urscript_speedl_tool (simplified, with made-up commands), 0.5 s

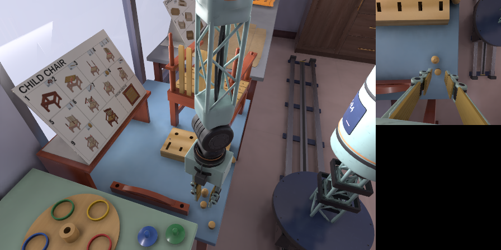R 63 754 414, 0 100 0, 88 0 -47, 41. Base. Camera 819, 0 70 72, 100 0 0

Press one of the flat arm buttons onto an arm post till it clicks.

speedl(in_tool([-0.001, -0.002, 0.055, 0.00, 0.00, 0.00]), a=5)
rq_move(200)
set_base([0.000, 0.000, 0.000])
